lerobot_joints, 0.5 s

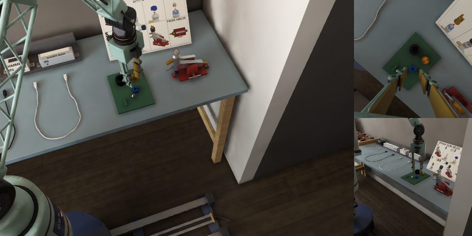R joints -42 38 112 -1 29 -84, 561 471 94, 1 0 -100, 80 60 1, 46. Torso joints 156. Base. Camera 467 -473 1210, 16 52 -84, 95 -31 -1
{"j1.pos": -41.8, "j2.pos": 38.0, "j3.pos": 112.3, "j4.pos": -0.9, "j5.pos": 29.3, "j6.pos": -84.4, "grip.pos": 26, "t1.pos": 156.0, "forward.pos": 0.0, "left.pos": 0.0, "turn_left.pos": 0.0}

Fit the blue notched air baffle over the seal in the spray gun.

{"j1.pos": -41.6, "j2.pos": 39.2, "j3.pos": 112.4, "j4.pos": -0.2, "j5.pos": 28.3, "j6.pos": -85.0, "grip.pos": 26, "t1.pos": 156.1, "forward.pos": 0.1, "left.pos": 0.0, "turn_left.pos": 0.0}
